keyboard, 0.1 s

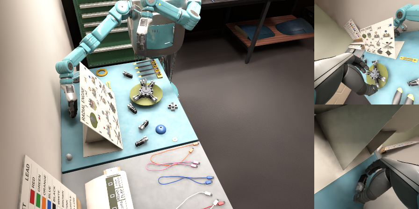R -436 931 850, -20 96 -20, 47 -9 -88, 74, tips 15 2 125, 21 91 125, 4 91 125. L -69 699 1119, 0 100 0, 17 0 99, 52, tips 15 -13 125, 21 -80 125, 4 -80 125. Base. Camera 962, 1 72 69, 100 -2 0

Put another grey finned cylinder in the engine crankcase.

R> f2 s1
